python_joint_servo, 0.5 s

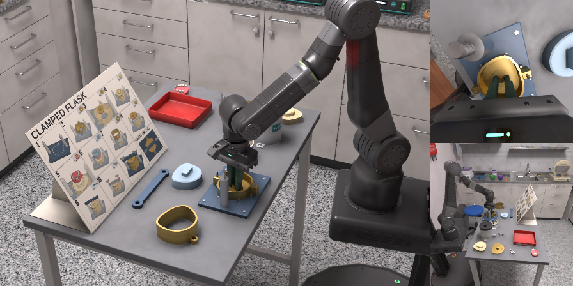R joints -35 26 99 0 54 -31, 432 183 31, 0 0 -100, 91 -40 0, 13. Torso joints 368. Camera 141 1516 1063, 21 -81 -55, -97 -25 -1
arm.servo_j([-0.614, 0.460, 1.736, 0.000, 0.942, -0.540])
arm.gripper.move(0.013)
torso.move(0.368)

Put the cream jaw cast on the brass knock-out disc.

arm.servo_j([-0.615, 0.426, 1.714, -0.002, 0.998, -0.538])
arm.gripper.move(0.026)
